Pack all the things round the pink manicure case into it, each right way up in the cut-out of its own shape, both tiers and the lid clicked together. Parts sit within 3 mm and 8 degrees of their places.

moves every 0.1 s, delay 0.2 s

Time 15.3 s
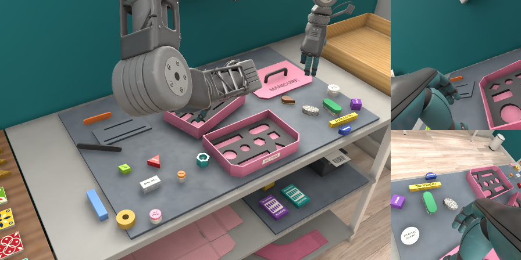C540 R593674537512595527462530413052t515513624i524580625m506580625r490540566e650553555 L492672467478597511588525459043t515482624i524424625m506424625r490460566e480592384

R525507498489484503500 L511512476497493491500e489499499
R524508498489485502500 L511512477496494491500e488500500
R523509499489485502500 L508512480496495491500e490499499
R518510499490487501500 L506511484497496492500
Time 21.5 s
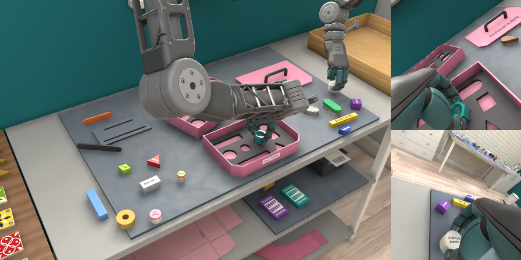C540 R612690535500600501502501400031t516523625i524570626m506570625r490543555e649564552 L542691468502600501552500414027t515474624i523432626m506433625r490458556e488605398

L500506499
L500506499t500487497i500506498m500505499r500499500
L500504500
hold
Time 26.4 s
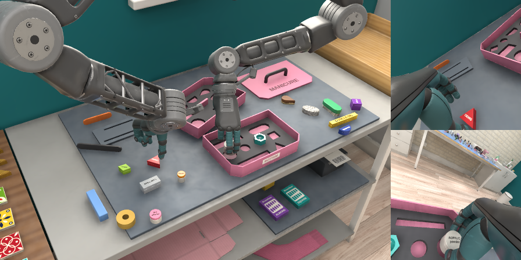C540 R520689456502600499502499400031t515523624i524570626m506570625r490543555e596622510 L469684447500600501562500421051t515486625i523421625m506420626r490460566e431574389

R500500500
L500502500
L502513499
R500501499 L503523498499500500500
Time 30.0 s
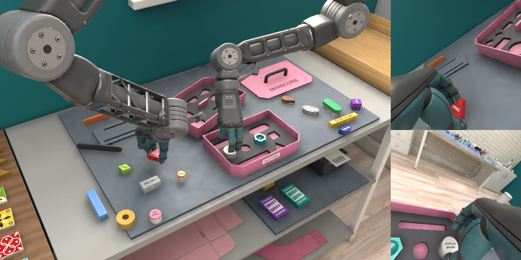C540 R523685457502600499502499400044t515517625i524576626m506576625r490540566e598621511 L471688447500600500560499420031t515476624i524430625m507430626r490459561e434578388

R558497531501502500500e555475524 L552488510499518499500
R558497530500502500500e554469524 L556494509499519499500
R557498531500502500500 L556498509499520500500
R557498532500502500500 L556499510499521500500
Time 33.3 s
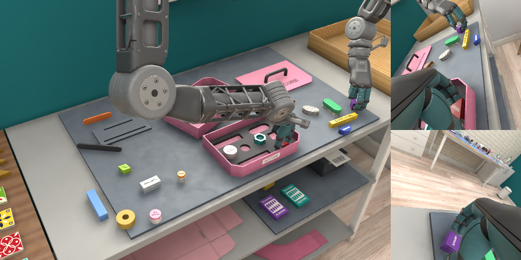C540 R625694515500600501491501400044t515517625i524576626m506577625r490540566e651562550 L557693461495600495451493413031t515477624i524431625m507431626r490459561e472610404

hold
Rt500507500i500493500m500494500 Lt501495499i500501500m500502499
Rt500513500i500487500m500488500 Lt500498500m500501500
Rm500488500 Lt500501500i500499500m500499500
Rt500505499i500497499m500498499 L499502499t500503500i500496500m500497500
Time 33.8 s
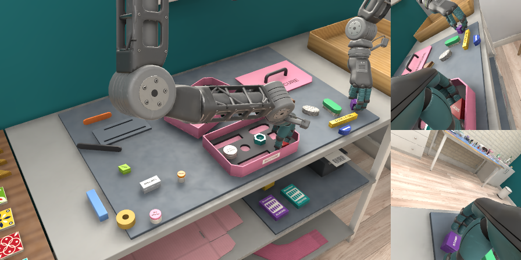C540 R625694515500600501490501400042t515518625i524575626m506575625r490540566e651562550 L557693461495600495451493413031t515477624i524431625m507431625r490459561e472610404

Rt501509497i499496498m500497498r500500498 Lt500503500m500496500
Rt501513496i499494498m500495498r500500497
Li500496501
Rr500500497 Lt501502500m500497501
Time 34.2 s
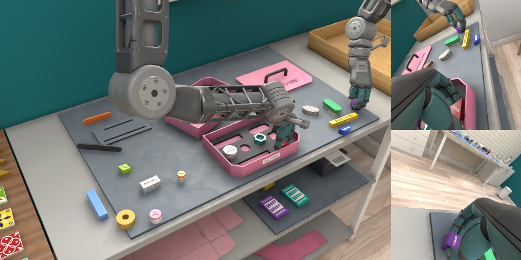C540 R625694515500600501491501400025t515527624i524567625m506568625r490540565e651562550 L557694461495600495451493413034t515479624i524430624m507430625r490459561e472610404

Rr500500497 Lt501503500i500496501
L500501500i500495501
R500498500r500500497 L500498501
R500495500 L501492501t501502500
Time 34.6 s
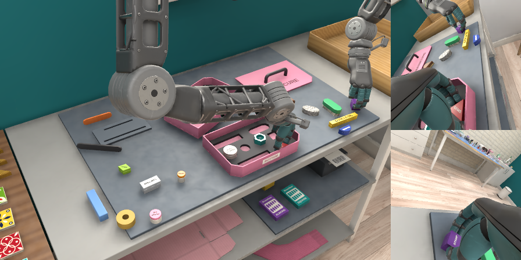C540 R625694515500600501491501400024t515528624i524566625m506567625r490540561e651562550 L557693461495600495451493413037t515480624i524429625m507428625r490459561e472610404

R500493500 L501487501i500499500
R500492500m500494498r500501498 L501483500t500499500i500502500r500501502
R500491500 L501484500r500501503
R500494500 L501489500i500501500r500501504
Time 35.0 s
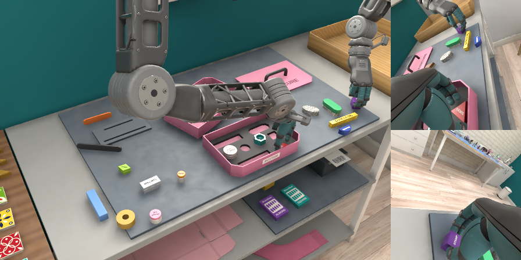C540 R625692515500600501491501400024t515528624i524567625m506567625r490540559e652560551 L557691462495600495451493413042t516482624i524425625m507426626r490459561e472610403

Rr500501499 L501496501r500500503
hold
Lr500500501
R499498500 L498498500t499505500i500494500m500494500
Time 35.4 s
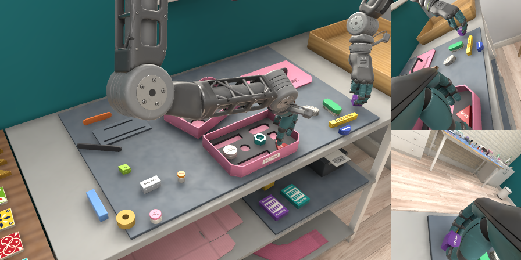C540 R625690515500600501491501400023t515528624i524566625m507567625r490542557e652558552 L557686462495600495451493413040t516481624i524426625m507426626r490460565e471609402

R497492499500499500500 L490490496500497500500t499517500i500482500m500482500
R492485496500497500500 L478483491501494500500t500526500i500472500m500472500
R481483489500495500500 L461485483501490499500t500525498m500475499e468480481
R469485483500494500500 L447492478501488499500
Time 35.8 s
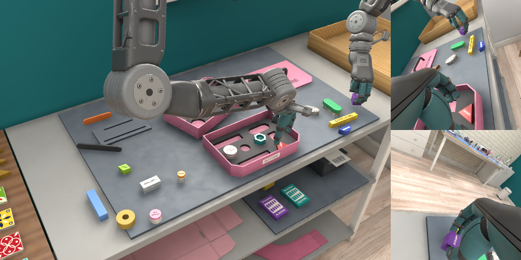C540 R625688514500600501492501400023t515528624i524566625m507567625r490542556e652557552 L554683461495600495453493412063t515491625i524414626m507414626r490460566e470608401

R460489480500492500500 L439498476501486500500i500495498
R457492478500491500500 L439500475501486500500i500497499
R457494478500490500500 L440501475501485500500t500501500
R457495478500490500500 L440502476501485500500
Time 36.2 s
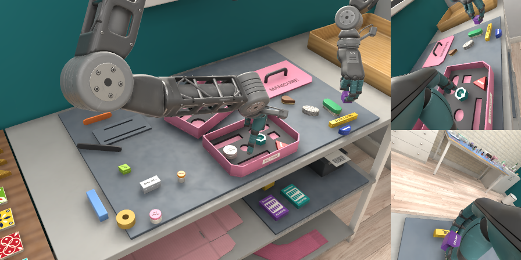C540 R612682507500600501502501400023t515528624i524566625m507567625r490542556e651558552 L533680452497600495469495405096t515511623i524397625m507394625r490460566e455598393

R456495478500490501500 L440502476501484500500e462468497
R457495477500490500500 L440502475501484500500
R457495477500490500500 L440502475501483500500
R457495477499490500500 L441501475501483500500
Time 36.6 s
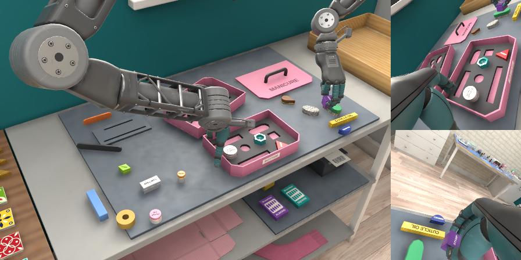C540 R594680498499600501516501401023t515528624i524566625m507567625r490542556e650571547 L509681442499600496490496401096t515512623i524394624m507394625r490460566e439584389

R458495477499489500500 L440502476501483500500
R457495478500489500500 L440502476501484500500
R456496477500490500500 L440502475501484500500
R457500477500490500500e464541477 L440501474501484500500
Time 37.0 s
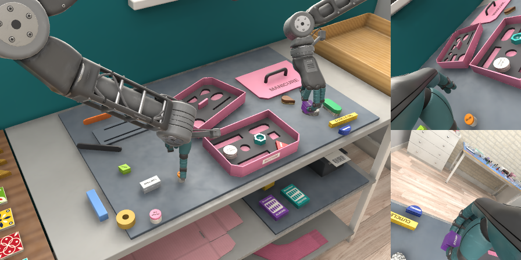C540 R577678489499600500530500405023t515528624i524566625m507567625r490542556e642589540 L484681432500600497514497401096t515512623i524394624m507394625r490460566e426571390

R459507479500491500500 L440501475501485500500
R464515481500492500500 L440502476501486500500
R475522487500493500500 L441503476501486500500
R486525492500494500500 L443504477501487501500
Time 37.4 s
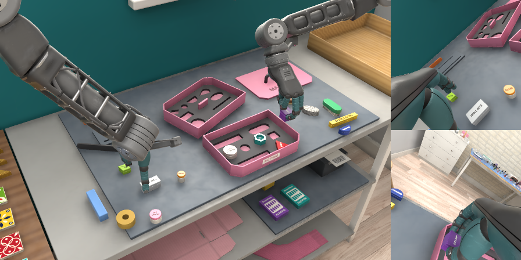C540 R559679480499600500543500409023t515528624i524566625m507567625r490542556e627606532 L460682422501600498534498406096t515512623i524394624m507394625r490460566e417561395

R495523497500496500500 L454507480501489501500
R499517499500497500500 L467510486500492500500
R501510500 L484508493500496500500
L494503498
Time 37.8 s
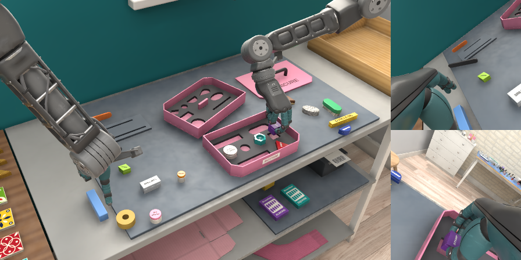C540 R554689477500600500549500413023t515528624i524566625m507567625r490542556e617614528 L439684413501600500550500413096t515512623i524394624m507394625r490460566e413556398

hold
hold
R500500501 L501508500
R500501501t502510497m499494497r500501499 L502516498499499500500
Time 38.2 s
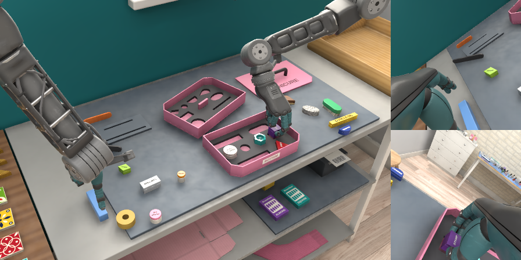C540 R554690476500600500550500413023t515528624i524566625m507567625r490542556e616614527 L436685412501600500552500414096t515512623i524394624m507394625r490460566e413556398

R500503501 L502521498
R500504501 L501522499
R499505500 L499519500
R500506500 L500514500
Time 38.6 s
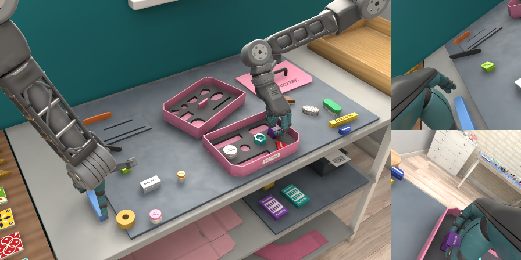C540 R554691477500600500550500413023t516527624i524566625m506566624r490543555e616614527 L436692412501600499552499415096t515512623i524394624m507394625r490460566e416560396

L500507500
L500503499
hold
hold
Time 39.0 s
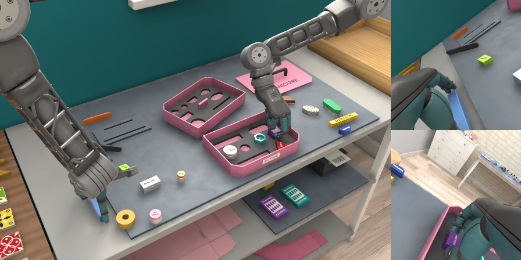C540 R554693477500600500550500413023t516527624i524566625m506566624r490543555e615614527 L436697411501600499552499415096t515512623i524394624m507394625r490460566e419565394

Rt500508498i500496499m500497499 Lt500491501i500505501m500506500
Rt500503500i500498500m500499500 Li500511501m500511500
Rt500499500i500501500m500501500 Lt500492501i500506501m500505500
Rt500497500i500503500m500502500 Lt500499500i500499500m500505500
Lt500492502i500500501m499501501
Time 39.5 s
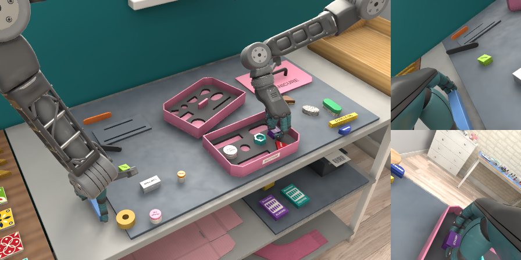C540 R554693477500600500550500413024t516527624i524567625m506567624r490543555e615614527 L436697411501600499552499415091t515506624i524400625m507400625r490460566e419565394

Lt500487502i500505501m499504500r500500497
Lt500483502i500508501m500506500
R500499500t501500500 L500499500t501485501m500508500r500500497
R500497500i500501500r500499502 L500498500r500500497
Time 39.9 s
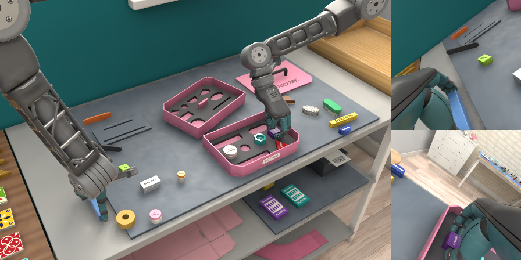C540 R554693477500600500550500413029t515524624i524569625m506569625r490543555e615614527 L436697411501600499552499415089t515504624i524400626m506400625r490460565e419565394

R500493500t500499500m500501500r500499505 L500496500
R500489500r500499505 L500493500r500500497
R500486500r500499504 L500491500
R500487500m500501501r500498504 L500491500t500486502r500499497
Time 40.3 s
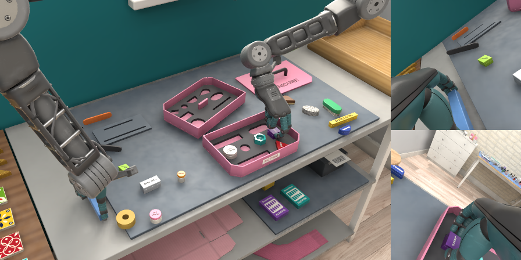C540 R554692477499600500550500413030t516524624i524570625m506569625r490542558e615614528 L436696411501600499552499415088t515503624i524401625m506401625r490460561e419564395

R500492500r500499504
Rt499499501r500499504 L499498500
Lr500499498
hold
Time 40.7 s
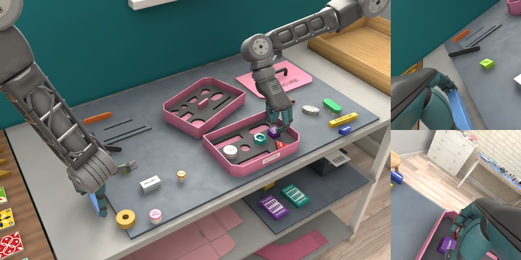C540 R554687477499600500550500413032t516524624i524570625m506570625r490540563e617613528 L436693411501600499552499415088t515503625i524401625m506401625r490459558e417562395

R501499501t500495500i500506500m500506500 L501499501
R510494507t500483500i500518500m500518500 L503493502500502500500
R522489515t500477500i500523500m500523500 L506487504500505501500
R537490524 L514485509500508500500
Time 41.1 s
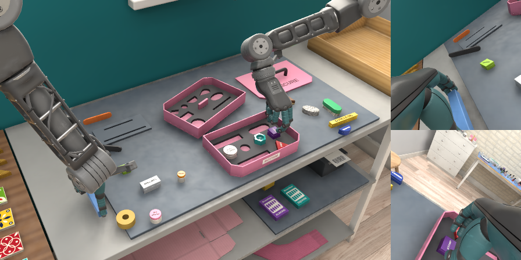C540 R554687477500600500550500413035t515522625i524572625m506572626r490540566e617613528 L436693411501600499552499415088t515503625i524401625m506401625r490458556e417562395

R546493530 L523486515500510500500
R550495532e540462521 L529489520501513500500
R550496533501501500500 L533491523501515500500
R550496532 L535493523500516500500
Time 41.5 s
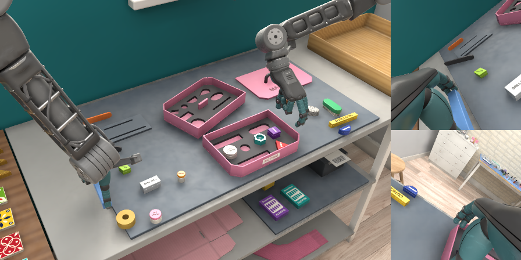C540 R567683486499600500550500413079t515500625i524594626m506594626r490540566e628604536 L441687415500600499544499410088t515503625i524401625m506401625r490458556e415558397

R550496533 L536495524500517500500
R550497533500501499500 L535496524500517500500
R548500532 L535495524500518500500
R539504526 L535495524500518500500
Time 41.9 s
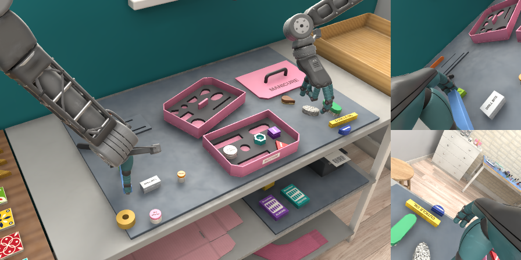C540 R587681499499600501549501413081t515499625i524594625m506594626r490540566e642586544 L455684424500600499522500403088t515503625i524401625m506401625r490458556e415559397

R527507518 L535495524500518499500
R513506508 L534495523500518499500
R505503503 L534495523500519500500
L535496524500519500500
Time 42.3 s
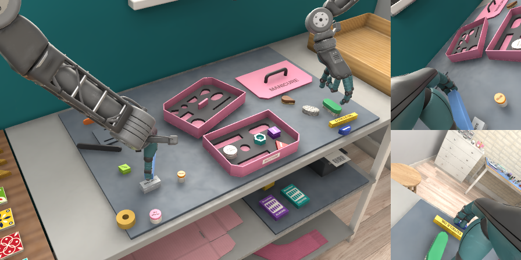C540 R604682510500600501549501413081t515499625i524594625m506594626r490540566e648572550 L470682434499600499497499400088t515503625i524401625m506401625r490458556e416562396

L535496524500519500500
L535495524500519500500
L535495523500519500500
L535495524500519500500
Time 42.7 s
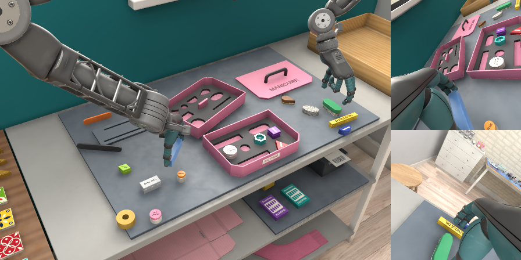C540 R605683511500600501549501413081t515499625i524594625m506594626r490540566e648571550 L484680444499600500471500404088t515503625i524401625m506401625r490458556e419567395

L535495525500519500500e504526512
L535496524500518500500t499487501i499507501m501508500r500499500e503529517
L535497524500518500500
L535500523500518499500
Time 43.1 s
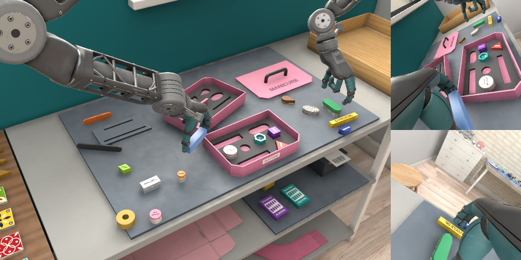C540 R605683511500600501549501413081t515499625i524594625m506594626r490540566e648571550 L498678454499600500447500415088t515503625i524401625m506401625r490458556e422576397

L534504523500517499500
L530512520500515500500
L525518517500514500500
L515522510499511500500t501486502m500507501
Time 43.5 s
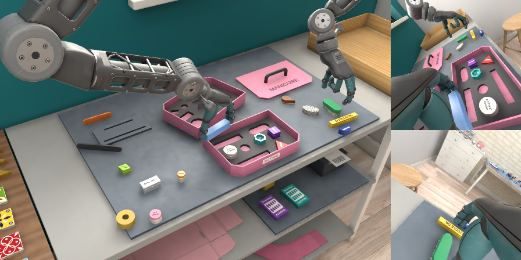C540 R605683511500600501549501413081t515499625i524594625m506594626r490540566e648571550 L513678463500600501428500431088t514504624i524401625m507401625r490457556e425590407

R499500500 L507522506500508500500
L502519501500506500500
L501514500500505500500
L499508500
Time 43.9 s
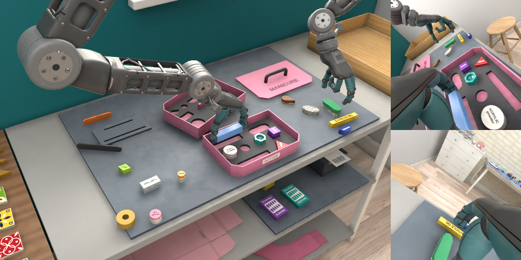C540 R605683511500600501549501413081t515499625i524594625m506594626r490540566e648571550 L520687468499600501418500443088t514504624i524401625m507401625r490457556e428600417

hold
hold
hold
R500512500 L501500501501500498500t502486501
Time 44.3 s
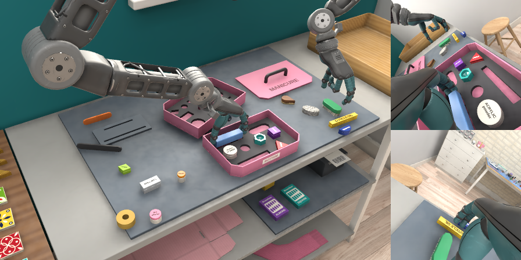C540 R605683511500600501549501413081t515499625i524594625m506594626r490540566e648571550 L520691468499600501415500447088t514504625i524401625m507401625r490457556e428601420

R501524500500499500500 L501500500501499497500
R500529500 L500501499501499497500
R500524500 L500501500
R500514501 L500503501
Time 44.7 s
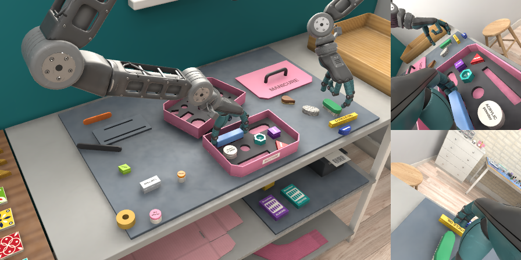C540 R605688511500600501549501413081t515499625i524594625m506594626r490540566e647575549 L520691468501600502415502447088t516504624i524401625m507401625r490457556e428601419

R500505500 L501504501
L500505500
R500500500 L500506499
L500504499
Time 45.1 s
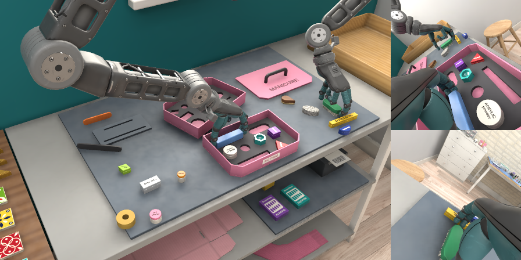C540 R605694511500600501550501413081t515499625i524594625m506594626r490540566e645580547 L520692468503600502416504446088t516504624i524401625m507401625r490457556e428601419

hold
hold
Rt500504500i500494500m500494500 Lt500490501i499505501m500505500
Rt500510500i500489500m500489500 Lt500497500i500502500m500502500
Rt500510500i500495500m500494500 Lt500501500i500499500m500499500
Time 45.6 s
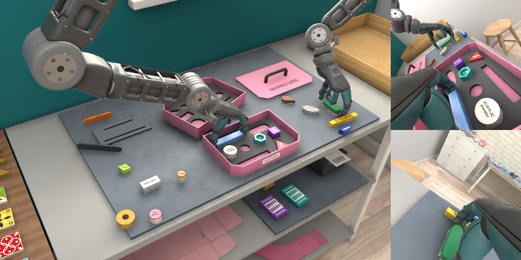C540 R605694511500600501550501413081t515499625i524594625m506594626r490540566e645580547 L520693468503600502416504446088t516504624i524401625m507401625r490457556e429602419

Rt500503500i500495500m500495500 L500501500t500503500i500497500m500497500
Ri500499500m500498500 Lt500504500i500499501m500495500
Rt500505500i499495500m500495499r500500499 Li500497500
Rt500512500i499495500m500494499r500500497 Lm500499500r500500501
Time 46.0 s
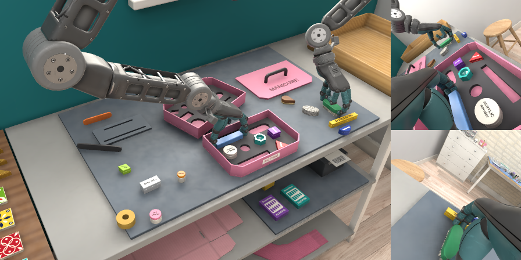C540 R605694511500600501550501413066t515506625i524587625m506587626r490540566e645580547 L520693468503600502416504446092t515506624i524399625m507400625r490457556e429602419

Rt500513500i499494500 Lm500501500
Rt500514500i500493500m500493499r500500497 L500499500
Rr500500497 L500498500r500501502
R500498500 L500496500i500501500r500501505
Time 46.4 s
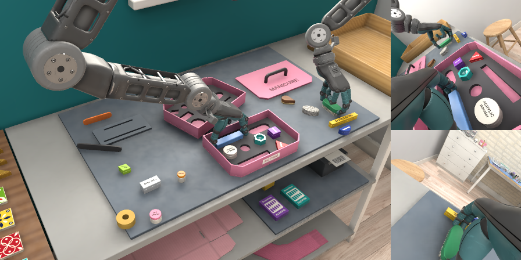C540 R605694511500600501550501413065t515506625i524585625m506586625r490540563e645580547 L520693468503600502416504446096t515509624i524396625m507397625r490457557e429602419

R500496500t501513499r500500497 L500491500r500502506
R500493500 L500487500r500502506
R500491500r500501497 L500484500r500501504
R500491500 L499485499
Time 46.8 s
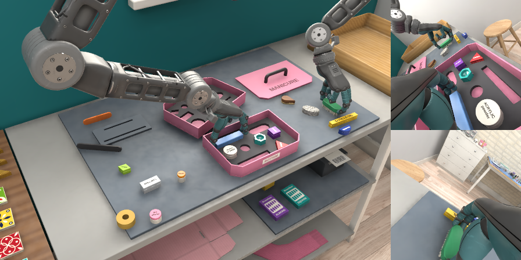C540 R605693511500600501550501413064t515506625i524585626m506585625r490540560e645579547 L520691468503600502416504446096t515509624i524397625m507397625r490459561e428601419

R500494500 L499490499r500500501
Rt501513500r500501499 Lr500500501
hold
hold
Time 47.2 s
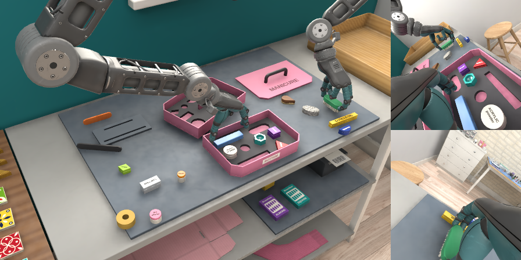C540 R605690511500600501550501413064t515506624i524585626m506585625r490541557e646577548 L520686468503600502416504446096t515509624i524397625m507397625r490460565e426599418

R491494496500505500500i499494500r500501499 L500493499500497500500
R480487491500512500500 L500485495500494501500
R468485485500519499500 L499480485499491501500
R460488481500524499500 L499479477499488500500
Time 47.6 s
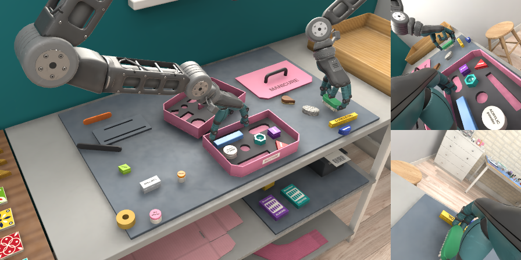C540 R603689510500600501546501411064t515506624i524585626m506585625r490542556e646577548 L520684468503600502417504444096t515509624i524397625m507397625r490460566e426598417

R456490480500528498500 L498480470500485500500e506477463
R456491480500529498500 L499482466500483501500e508475463
R458492482500528498500 L499485465499482501500
R459492482500528499500 L499486465499483501500
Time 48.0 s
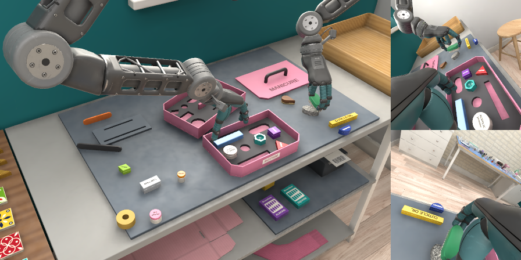C540 R587684503503600501512500401064t515506624i524585626m506585625r490543556e646580547 L519676458502600502428502430096t515509624i524397625m507397625r490460566e428591405

R460492483500529499500 L498488466500485500500
R460492483499529499500 L499491469500487500500
R460492483499528499500 L499497477500490500500
R460493482499528499500 L500502486500493501500
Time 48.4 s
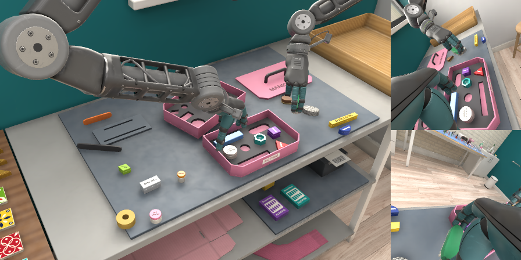C540 R570680495505600499472500404064t515506624i524585626m506585625r490543556e644585542 L519670444501600500446501416096t515509624i524397625m507397625r490460566e431581392

R458498482499529499500e496520466 L500504493
R458504482499528499500
R465515485499526499500
R475524490499522499500
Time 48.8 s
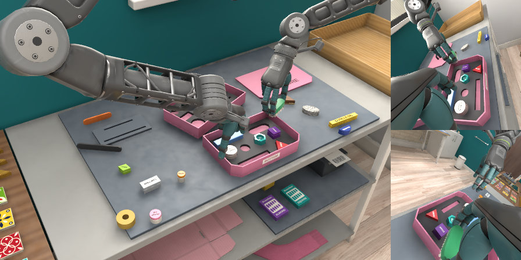C540 R553679488505600495436500423064t515506624i524585626m506585625r490543556e643592532 L519671439500600500453500412096t515509624i524397625m507397625r490460566e433578389

R488527495500517500500
R496523498500512500500
R500514500500507500500
hold
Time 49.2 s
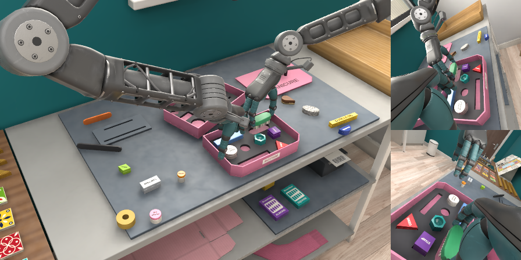C540 R544688484505600492417500445064t515506624i524585626m506585625r490543556e639599518 L519671438500600500453500412096t515509624i524397625m507397625r490460566e433578389

hold
hold
R501501500501499501500
R501502501501499502500
R501504501501499502500
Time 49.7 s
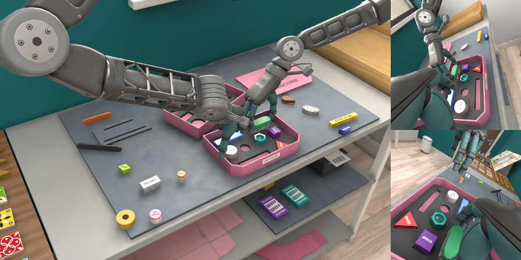C540 R544690484504600492415500448064t515506624i524585626m506585625r490543556e639600516 L519671439500600500453500412096t515509624i524397625m507397625r490460566e433578389

R500505500
R500506499
R500506500
R500504500
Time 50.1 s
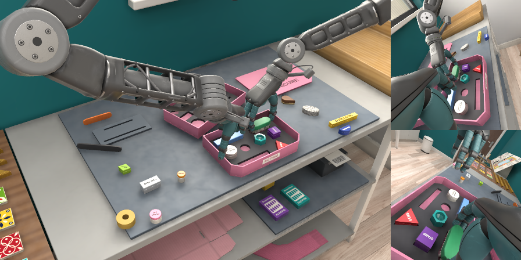C540 R545692485502600493415498447064t515506624i524585626m506585625r490543556e639600516 L519671439500600500453500412096t515509624i524397625m507397625r490460566e433578389

hold
hold
hold
Rt501507500i499497500m500497500
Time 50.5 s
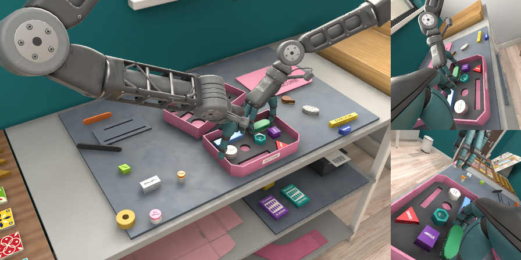C540 R544693485502600493415498447064t515506624i524585626m506585625r490543556e638600516 L519671439500600500453500412096t515509624i524397625m507397625r490460566e433578389

Rt499500500i500499500m500499500
Rt500498500i500502500m500502500
Rt500496500i500504500m500504500
Ri500504500m500504500
Rt500498500i500503500m500504500r500500501
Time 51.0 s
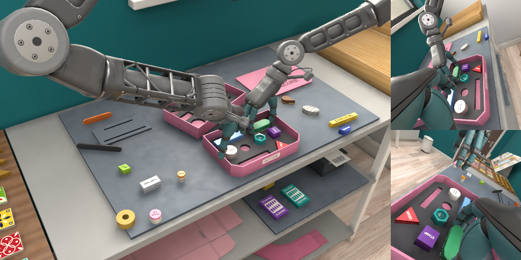C540 R544693484502600493415498447068t515504624i524587626m506587625r490543556e638600516 L519671438500600500453500412096t515509624i524397625m507397625r490460566e433578389

Ri500502500r500498504
hold
Rr500499503
R500498501
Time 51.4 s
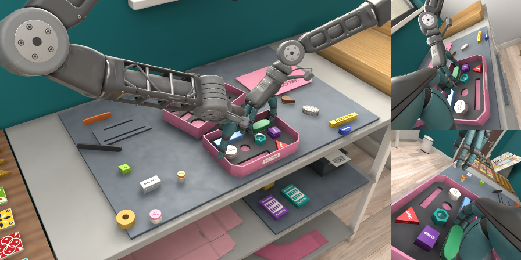C540 R544693484502600493415498447074t515502624i524590626m506591625r490541558e638600516 L519671439500600500453500412096t515509624i524397625m507397625r490460566e433578389

R500494501t500501500
R500490501r500500502
R500487500r500500503
R500486500r500499504
